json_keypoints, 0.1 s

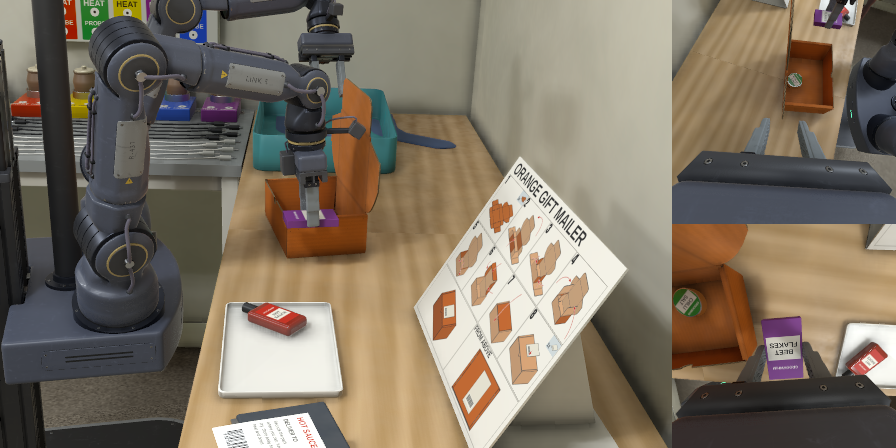R 391 -192 114, 6 -1 -100, -2 -100 1, 51. L 510 189 237, 0 -56 -83, -100 -2 1, 40. Base. Camera 83 -1623 677, 22 90 -37, 97 -23 3
{"right": {"points": [383.5, -190.7, 234.1, 391.8, -156.5, 114.1, 390.6, -227.2, 114.6]}, "left": {"points": [509.6, 255.3, 336.7, 480.1, 187.9, 237.3, 539.7, 189.1, 236.7]}, "base": [0.0, 0.0, 0.000]}

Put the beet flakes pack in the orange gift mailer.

{"right": {"points": [401.5, -142.2, 233.9, 410.2, -108.5, 114.2, 410.0, -175.9, 114.2]}, "base": [0.1, 0.0, 0.000]}
